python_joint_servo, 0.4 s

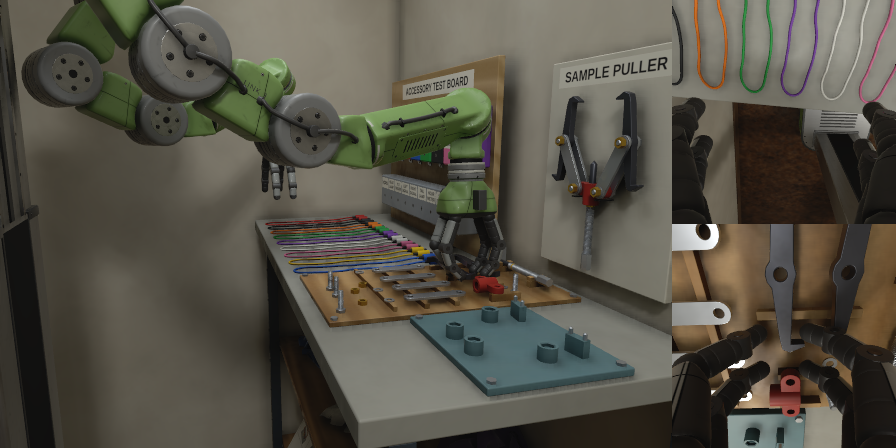R joints -12 33 16 52 129 127 150, 616 -108 25, -1 -10 -100, 100 -8 0, 26, tips 18 -21 146, 18 21 147, -18 21 147, -18 -21 146. L joints 27 -37 90 61 63 -152 126, 393 356 119, 0 0 -100, 0 -100 0, 126, tips 18 74 147, 18 -74 147, -18 -74 147, -18 74 147. Torso joints 766. Base. Camera 153 -828 259, 30 94 -18, 95 -31 -1
right.servo_j([-0.208, 0.571, 0.271, 0.910, 2.256, 2.220, 2.619])
right.gripper.move(0.026)
right.move_thumb(0.018, -0.021, 0.146)
right.move_index(0.018, 0.021, 0.147)
right.move_middle(-0.018, 0.021, 0.147)
right.move_ring(-0.018, -0.021, 0.146)
left.servo_j([0.468, -0.646, 1.579, 1.061, 1.105, -2.649, 2.207])
left.gripper.move(0.126)
left.move_thumb(0.018, 0.074, 0.147)
left.move_index(0.018, -0.074, 0.147)
left.move_middle(-0.018, -0.074, 0.147)
left.move_ring(-0.018, 0.074, 0.147)
torso.move(0.766)
base.move(0.000, 0.000, 0.000)

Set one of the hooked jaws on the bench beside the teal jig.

right.servo_j([-0.209, 0.573, 0.259, 0.909, 2.269, 2.201, 2.633])
right.gripper.move(0.027)
right.move_index(0.018, 0.022, 0.147)
right.move_middle(-0.018, 0.022, 0.147)
right.move_ring(-0.018, -0.022, 0.147)
